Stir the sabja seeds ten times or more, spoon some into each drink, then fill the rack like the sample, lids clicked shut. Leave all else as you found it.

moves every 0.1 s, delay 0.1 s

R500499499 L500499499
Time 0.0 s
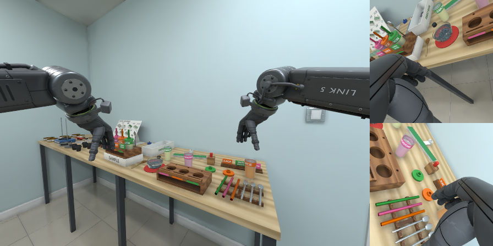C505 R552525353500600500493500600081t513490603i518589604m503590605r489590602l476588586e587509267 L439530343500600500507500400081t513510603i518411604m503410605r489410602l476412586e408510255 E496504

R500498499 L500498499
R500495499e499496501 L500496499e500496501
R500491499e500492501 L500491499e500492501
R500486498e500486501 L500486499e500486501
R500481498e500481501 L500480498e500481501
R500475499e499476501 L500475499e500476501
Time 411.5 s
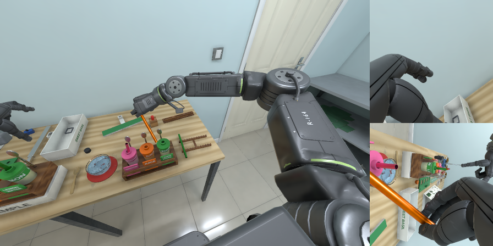C543 R453578349444564552430497428005t513531604i520549605m506549605r492535547l482535543e565542326 L383565317482585549530552420081t513508604i520413605m505413606r491466555l482467550e374557207 E480543

R479485486509494507500
R490491492t503521491r499501500
hold
hold
hold
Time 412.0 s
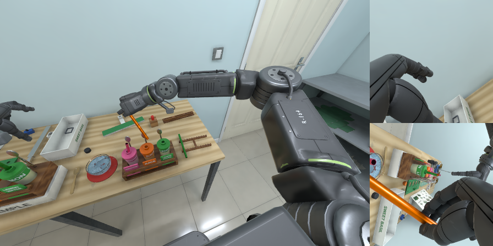C543 R445573345436554554435500424004t512532604i520548605m506549605r491536547l482535543e560541327 L383565317482585549530552420081t513508604i520413605m505413606r491466555l482467550e374557207 E480543

hold
hold
hold
hold
hold
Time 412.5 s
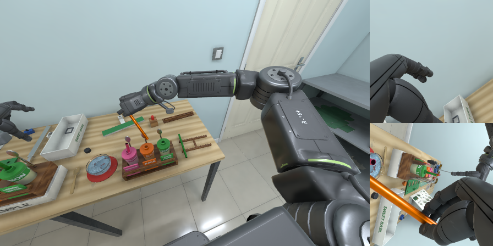C543 R445573345436554554435500424004t512532604i520548605m506549605r491536547l482535543e560542327 L383565317482585549530552420081t513508604i520413605m505413606r491466555l482467550e374557207 E480543

hold
R500512501499500500500
R498523503497501500500t504521491i497488495m498489495e494513503
R496534504496502500500
R496535504496503500500
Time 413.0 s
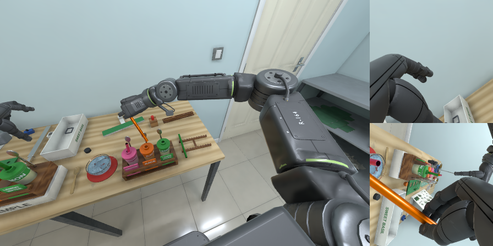C543 R444579346436556553435498424004t513532604i520548605m505548605r491536547l482535543e559545328 L383565317482585549530552420081t513508604i520413605m505413606r491466555l482467550e374557207 E480543

R495531504497503500500
R496523504497502500500
R497513504
R499507504
R499503501
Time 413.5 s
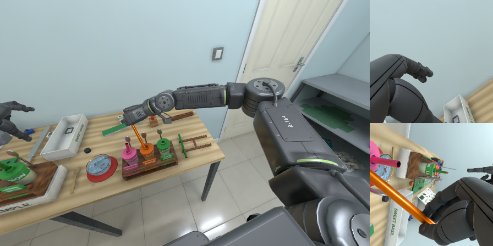C543 R442588347438558553433495426004t513532604i519548605m505548605r491536547l482535543e556550329 L383565317482585549530552420081t513508604i520413605m505413606r491466555l482467550e374557207 E480543

R498502498
R499501499
R501500502
R500500501
R498500499
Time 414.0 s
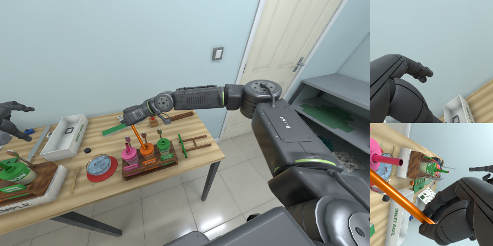C543 R442589348438558553433495426004t513532604i519548605m505548605r491536547l482535543e555551329 L383565317482585549530552420081t513508604i520413605m505413606r491466555l482467550e374557207 E480543

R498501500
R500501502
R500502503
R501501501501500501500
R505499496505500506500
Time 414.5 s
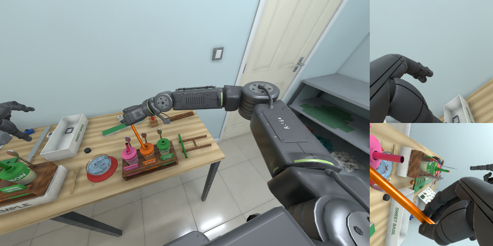C543 R441590349438558553433495426004t513532604i519548605m505548605r491536547l482535543e555552329 L383565317482585549530552420081t513508604i520413605m505413606r491466555l482467550e374557207 E480543

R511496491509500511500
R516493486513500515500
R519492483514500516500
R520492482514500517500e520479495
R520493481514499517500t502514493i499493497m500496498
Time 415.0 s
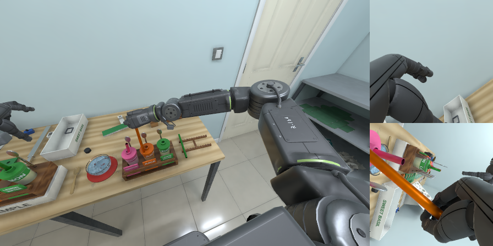C543 R445587346430540560434495425000t513539602i519545604m504542602r491536547l482535543e560551328 L383565317482585549530552420081t513508604i520413605m505413606r491466555l482467550e374557206 E480543

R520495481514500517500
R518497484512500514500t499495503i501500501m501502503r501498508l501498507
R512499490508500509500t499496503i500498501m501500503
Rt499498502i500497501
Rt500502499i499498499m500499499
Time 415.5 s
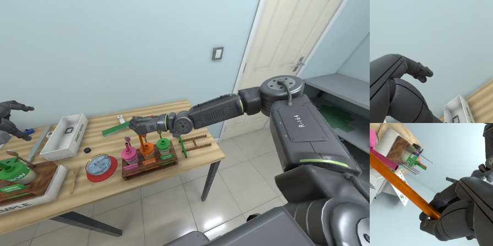C543 R451585340425516564435494424000t513536604i520545606m505543605r492534554l482533549e567547327 L383564317482585549530552420081t513508604i520413605m505413606r491466555l482467550e374557207 E480543

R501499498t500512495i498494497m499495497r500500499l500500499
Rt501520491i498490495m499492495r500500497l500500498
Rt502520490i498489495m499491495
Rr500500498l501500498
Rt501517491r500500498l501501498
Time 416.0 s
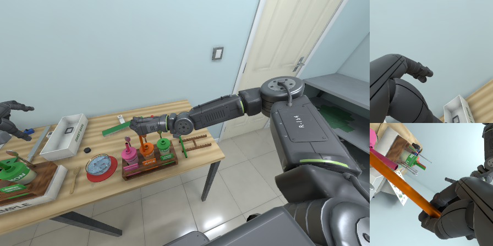C543 R451585340424515564435494424000t514540603i521544605m506541604r492534552l482533548e568548327 L383564317482585549530552420081t513508604i520413605m505413606r491466555l482467550e374557207 E480543

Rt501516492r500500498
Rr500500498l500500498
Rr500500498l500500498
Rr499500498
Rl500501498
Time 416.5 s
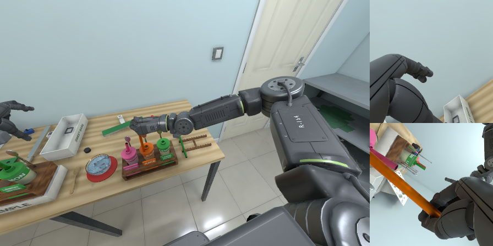C543 R451585340424515564435494424000t514541603i521544605m506541604r492534549l482534545e568548327 L383564317482585549530552420081t513508604i520413605m505413606r491466555l482467550e374557207 E480543

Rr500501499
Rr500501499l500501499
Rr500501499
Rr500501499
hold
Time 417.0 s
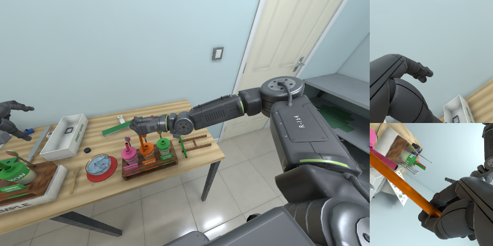C543 R451585340424515564435494424000t514541603i521544605m506541604r492535548l482535543e568548327 L383564317482585549530552420081t513508604i520413605m505413606r491466555l482467550e374557207 E480543

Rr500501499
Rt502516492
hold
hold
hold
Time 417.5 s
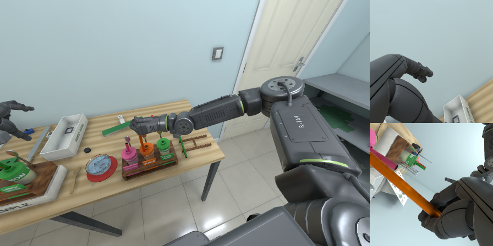C543 R451585340424515564435494424000t514541603i521544605m506541604r492536547l482535543e568548327 L383564317482585549530552420081t513508604i520413605m505413606r491466555l482467550e374557207 E480543

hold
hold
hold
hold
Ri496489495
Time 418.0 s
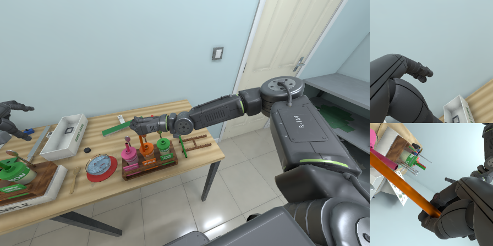C543 R451585340424515564435494424000t514541603i521544605m506541604r492536547l482535543e568548327 L383564317482585549530552420081t513508604i520413605m505413606r491466555l482467550e374557207 E480543

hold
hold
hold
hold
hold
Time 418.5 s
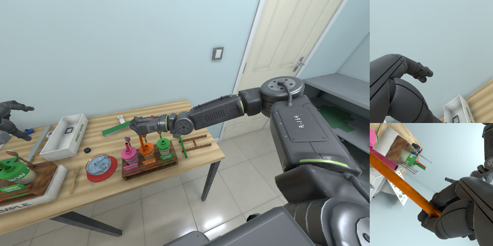C543 R451585340424515564435494424000t514541603i522543605m506541604r492536547l482535543e568548327 L383564317482585549530552420081t513508604i520413605m505413606r491466555l482467550e374557207 E480543

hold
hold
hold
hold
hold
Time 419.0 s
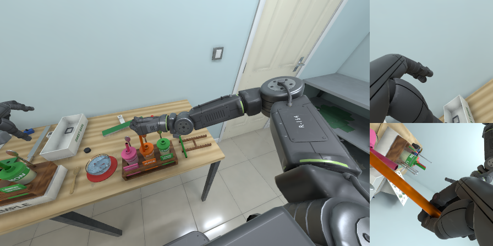C543 R451585340424515564435494424000t514541603i522543605m506541604r492536547l482535543e568548327 L383564317482585549530552420081t513508604i520413605m505413606r491466555l482467550e374557207 E480543

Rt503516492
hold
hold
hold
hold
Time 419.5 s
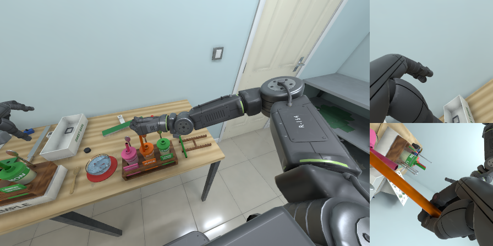C543 R451585340424515564435494424000t514541603i522543605m506541604r492536547l482535543e568548327 L383564317482585549530552420081t513508604i520413605m505413606r491466555l482467550e374557207 E480543

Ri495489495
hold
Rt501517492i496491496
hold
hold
